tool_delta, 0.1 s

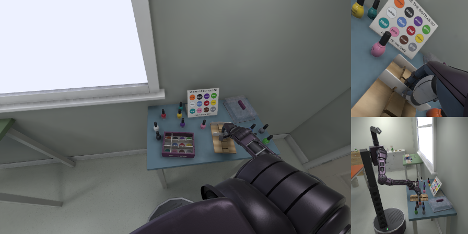R 278 673 389, 1 100 8, 6 -8 99, 0, tips 13 32 104, 20 44 105, 5 44 105, -8 34 51, -18 34 47. Base. Camera 718, 0 80 60, 100 0 0

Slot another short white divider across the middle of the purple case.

R500501483500501499500t502517493i498492497m499491495r500500499l500499499
